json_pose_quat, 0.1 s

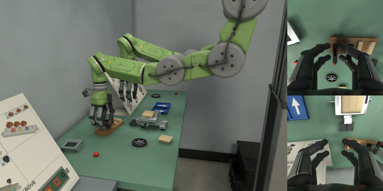R 540 -40 913, 0 -1 -100, -4 100 -1, 35, tips 18 -26 147, 18 25 146, -18 25 146, -18 -25 146. L 584 140 850, 0 0 -100, -10 -99 0, 23, tips 19 20 147, 18 -20 147, -18 -19 147, -18 19 147. Base. Camera 119 918 1245, 32 -90 -29, -94 -34 -1
{"right": {"position": [0.540, -0.040, 0.913], "rotation": [0.000, -0.019, 1.000, -0.003], "gripper": 0.035, "thumb": [0.018, -0.026, 0.147], "index": [0.018, 0.025, 0.146], "middle": [-0.018, 0.025, 0.146], "ring": [-0.018, -0.025, 0.146]}, "left": {"position": [0.584, 0.140, 0.850], "rotation": [0.000, -0.999, 0.051, 0.002], "gripper": 0.023, "thumb": [0.019, 0.020, 0.147], "index": [0.018, -0.020, 0.147], "middle": [-0.018, -0.019, 0.147], "ring": [-0.018, 0.019, 0.147]}, "base": [0.000, 0.000, 0.000]}

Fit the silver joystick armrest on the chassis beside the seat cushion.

{"right": {"thumb": [0.018, -0.025, 0.147], "index": [0.018, 0.026, 0.146], "ring": [-0.018, -0.026, 0.146]}, "left": {"position": [0.584, 0.140, 0.849], "rotation": [0.000, -0.999, 0.050, 0.001], "gripper": 0.024, "index": [0.018, -0.020, 0.146], "middle": [-0.018, -0.020, 0.147], "ring": [-0.018, 0.020, 0.147]}}
